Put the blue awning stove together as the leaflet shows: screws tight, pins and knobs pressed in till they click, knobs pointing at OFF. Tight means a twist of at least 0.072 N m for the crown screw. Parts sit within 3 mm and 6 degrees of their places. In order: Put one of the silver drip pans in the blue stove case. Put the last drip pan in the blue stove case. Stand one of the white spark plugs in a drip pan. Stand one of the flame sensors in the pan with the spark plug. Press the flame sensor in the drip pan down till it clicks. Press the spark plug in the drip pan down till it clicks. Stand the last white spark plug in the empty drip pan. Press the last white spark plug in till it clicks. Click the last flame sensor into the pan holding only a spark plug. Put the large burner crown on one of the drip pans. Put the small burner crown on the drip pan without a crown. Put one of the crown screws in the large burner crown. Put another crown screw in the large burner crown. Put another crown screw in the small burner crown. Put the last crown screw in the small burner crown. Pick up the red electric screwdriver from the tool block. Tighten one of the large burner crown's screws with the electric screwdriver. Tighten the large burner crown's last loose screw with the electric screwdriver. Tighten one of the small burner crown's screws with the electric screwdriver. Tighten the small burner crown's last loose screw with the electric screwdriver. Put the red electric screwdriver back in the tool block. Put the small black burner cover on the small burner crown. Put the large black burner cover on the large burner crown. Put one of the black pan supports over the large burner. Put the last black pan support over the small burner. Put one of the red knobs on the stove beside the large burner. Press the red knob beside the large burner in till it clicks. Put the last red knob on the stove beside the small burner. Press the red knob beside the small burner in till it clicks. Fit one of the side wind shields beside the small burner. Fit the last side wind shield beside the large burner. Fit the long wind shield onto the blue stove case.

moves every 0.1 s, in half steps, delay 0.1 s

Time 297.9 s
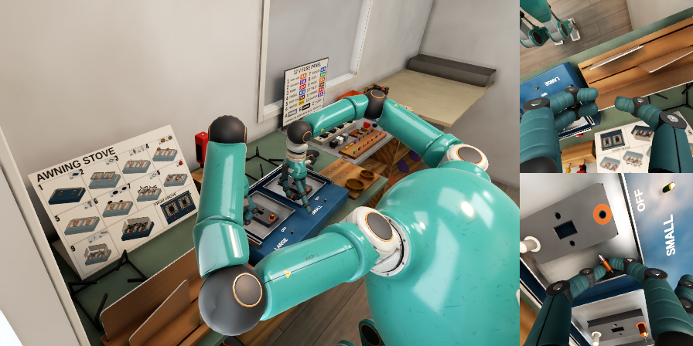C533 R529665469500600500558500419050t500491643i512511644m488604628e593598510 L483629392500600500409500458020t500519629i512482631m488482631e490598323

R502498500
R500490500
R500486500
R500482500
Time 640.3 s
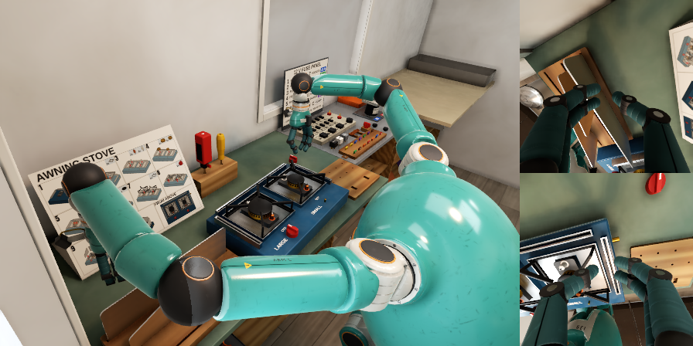C533 R538647519508599490574500567022t500480645i512519646m488519646e609594526 L424647374507600498464504593016t500517645i512484646m488484647e476598325

R514534602498506498500
R514546598500506498500
R512556592500506498500
R512558584500506498500
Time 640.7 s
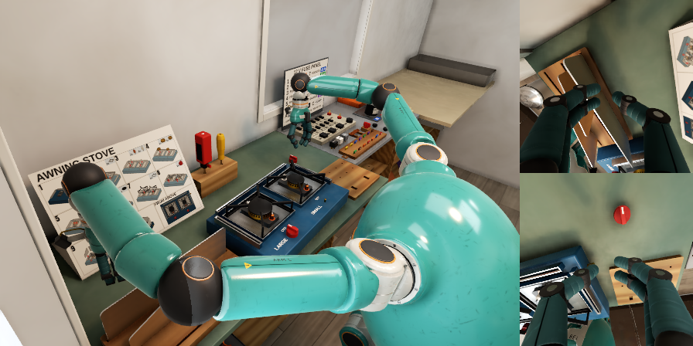C533 R541655541510599487577501563022t500480645i512519646m488519646e609598527 L424647375507600498464504593016t500517645i512484646m488484647e476598325

R510550566500504498500
R506536546500504498500
R502520524
R500506508
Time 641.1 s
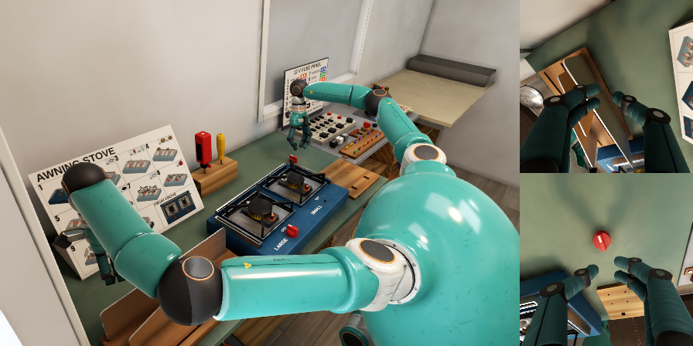C533 R542665554511598485580500560022t500480645i512519646m488519646e604604528 L424647375507600498464504593016t500517645i512484646m488484647e476598325

hold
hold
hold
R492516502500488500500
R482532506500476500500
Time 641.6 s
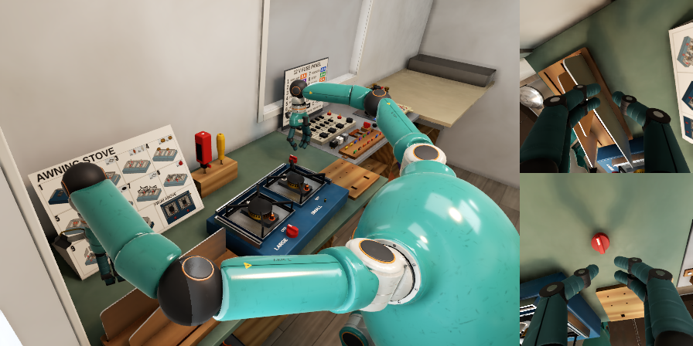C533 R542665554511598486579500561022t500480645i512519646m488519646e603604528 L424647375507600498464504593016t500517645i512484646m488484647e476598325

R478540508502470500500
R482538506502472500500
R490536504500482500500
R494532502
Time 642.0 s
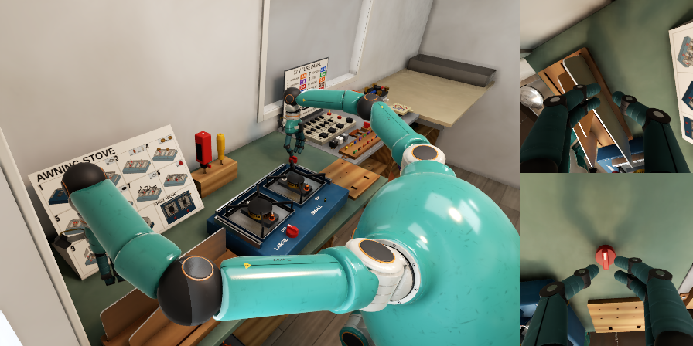C533 R538674556513598488565500576022t500480645i512519646m488519646e598608528 L424647375507600498464504593016t500517645i512484646m488484647e476598325

R498520500
hold
hold
Rt500503500i500496500m500497500
Rt500504500m500496500
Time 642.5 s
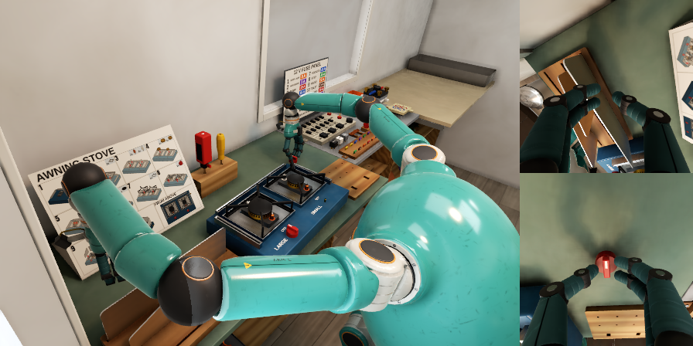C533 R538677556513598488564500577022t500480645i512519646m488519646e596610527 L424647374507600498464504593016t500517645i512484646m488484647e476598325

Ri500496500
Rt500504500i500495500m500496500
Rt500504500m500496500
Rt500504500i500498500m500496500
